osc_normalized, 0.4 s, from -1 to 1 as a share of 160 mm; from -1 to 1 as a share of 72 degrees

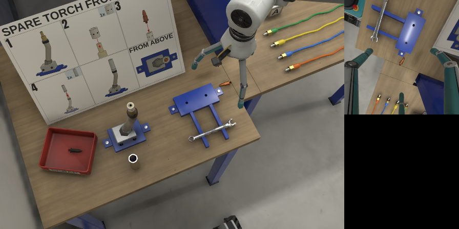R 571 -197 72, 0 0 -100, 100 -8 0, 175, tips 0 -96 200, 83 48 200, -83 48 200. Camera 183 125 980, 34 -14 -93, -35 -94 1

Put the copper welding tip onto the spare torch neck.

[0.016, -0.001, -0.065, 0.000, 0.000, 0.000, -0.75, 0.000, 0.086, -0.001, -0.077, -0.043, -0.001, 0.073, -0.041, 0.001]
